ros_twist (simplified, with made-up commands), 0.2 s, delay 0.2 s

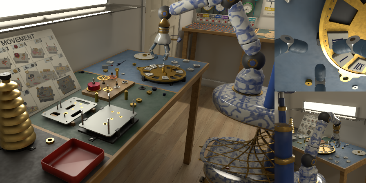R 523 124 843, 1 0 -100, 17 98 0, 41, tips 0 -28 132, 24 14 133, -25 14 133. Base. Camera -20 1407 1269, 43 -80 -41, -87 -48 2

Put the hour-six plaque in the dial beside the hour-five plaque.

twist: {linear: {x: -0.033, y: -0.083, z: 0.005}, angular: {x: 0.01, y: -0.01, z: -1.70}}
gripper: {position: 0.041}
thumb: {thumb_x: 0.000, thumb_y: 0.000, thumb_z: 0.000}
index: {index_x: 0.000, index_y: 0.000, index_z: 0.000}
middle: {middle_x: 0.000, middle_y: 0.000, middle_z: 0.000}
cmd_vel: {linear: {x: 0.000, y: 0.000}, angular: {z: 0.00}}
